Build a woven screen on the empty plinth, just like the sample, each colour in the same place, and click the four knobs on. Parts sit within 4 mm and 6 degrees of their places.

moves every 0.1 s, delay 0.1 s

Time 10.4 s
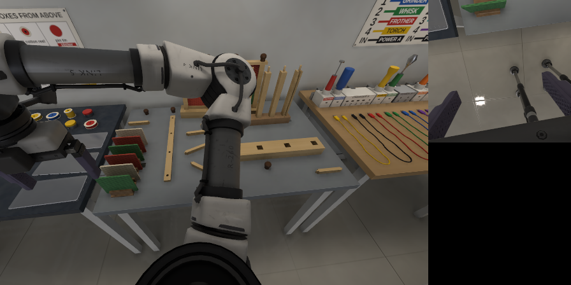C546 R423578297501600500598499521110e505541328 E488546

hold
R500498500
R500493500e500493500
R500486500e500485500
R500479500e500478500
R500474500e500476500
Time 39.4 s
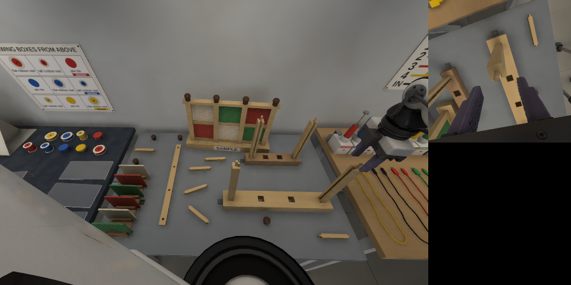C548 R604607325500600500482500402046e594557235 E526548

R478499507500519501500
R479499508500520501500
R480499509500520501500
R482498511500520500500
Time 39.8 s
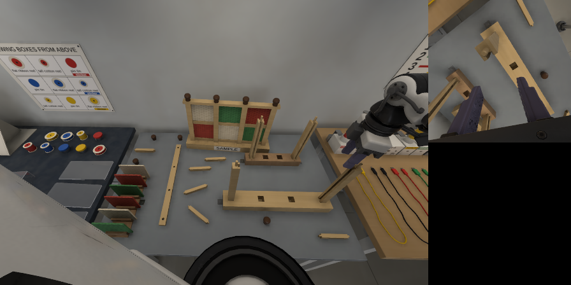C548 R596606328500600500456500410046e593555237 E526548

R484498513500519500500
R485499515500519500500
R487499516500520500500
R489498519500520500500
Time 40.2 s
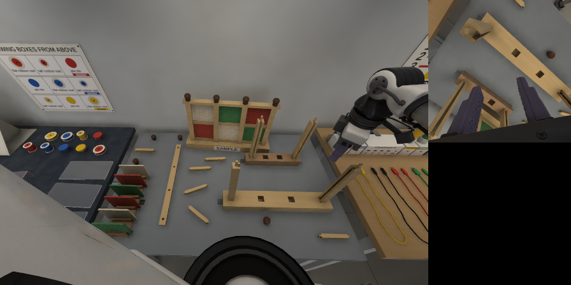C548 R590606334500600500433500425046e593552243 E526548

R492498522500520501500
R494499525500519501500
R498499528500519500500
R501498531500519500500
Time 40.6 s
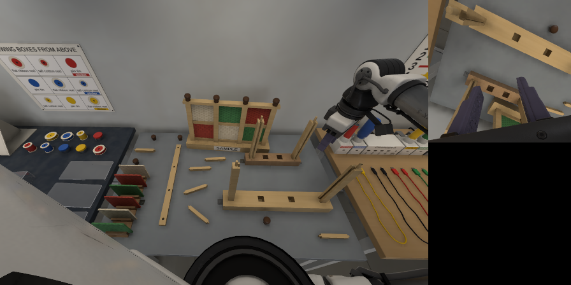C548 R587605343500600500416500446046e592550253 E526548

R505499536500520500500
R510499541500520500500
R513499545500520500500
R515499547500519500500
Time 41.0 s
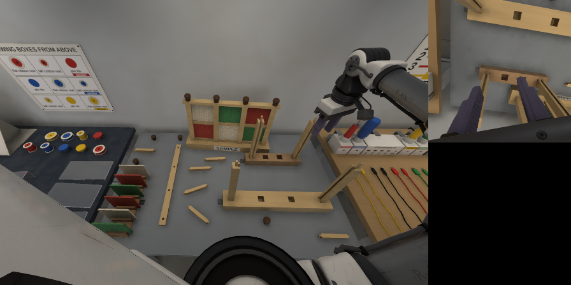C548 R591604359499600500404499471046e589550269 E526548

R515500546500519499500
R515500544500518499500
R512500538500516499500
R509500529501512499500
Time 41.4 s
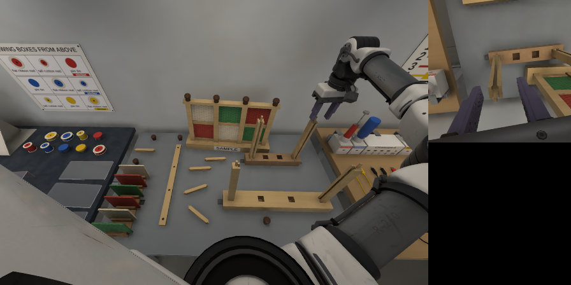C548 R596604377499600499400499496046e582553288 E526548

R506500517501507499500
hold
hold
R501500500
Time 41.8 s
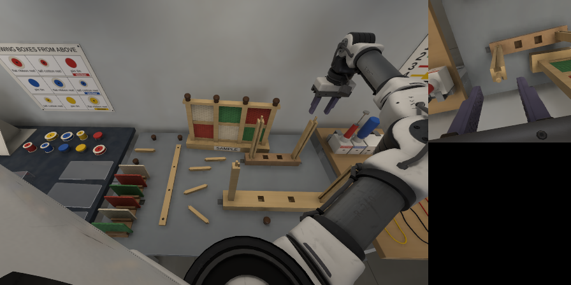C548 R598604381500600500400500502046e580554292 E526548

R500499500500500500500
hold
R500501500
R500508499
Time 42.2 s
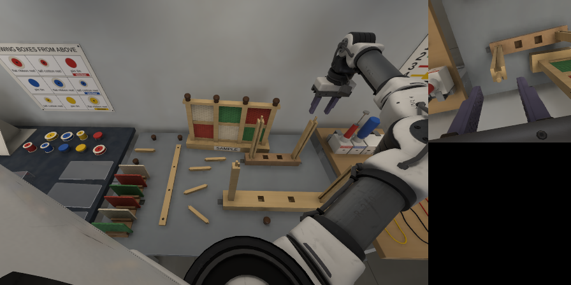C548 R598604381500600500400500502046e580554292 E526548

R500517498
R500525497
R501530498
R500532499
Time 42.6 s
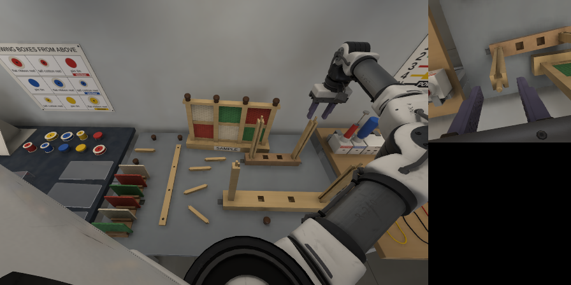C548 R598612380500600500400500502046e582557291 E526548

R500531500
R500525500
R500518500
R500509500
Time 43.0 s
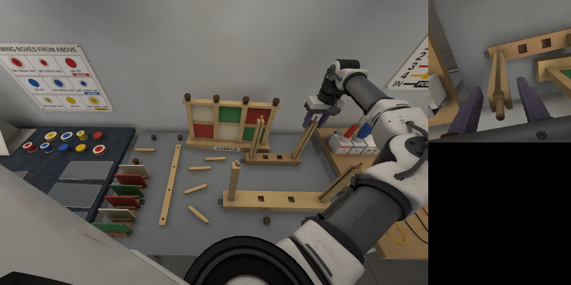C548 R598623380500600500400500502046e583562291 E526548

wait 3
R500500500500500500460
R500500500500500500460
R500500500500500500460
hold
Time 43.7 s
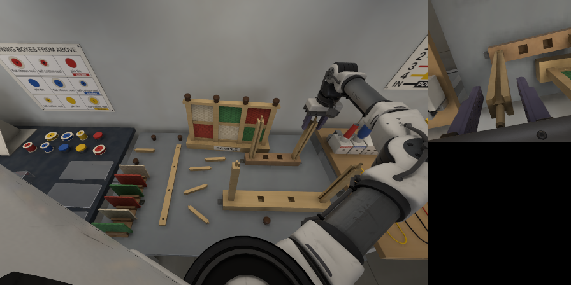C548 R598623380500600500400500502042e583563291 E526548

R500500500500500500465
hold
hold
hold
R500495500
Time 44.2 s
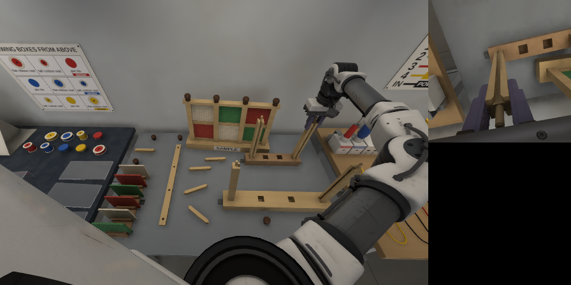C548 R598623380500600500400500502023e583563291 E526548

R500487500
R500476500
R500469500
R499471498500498500500
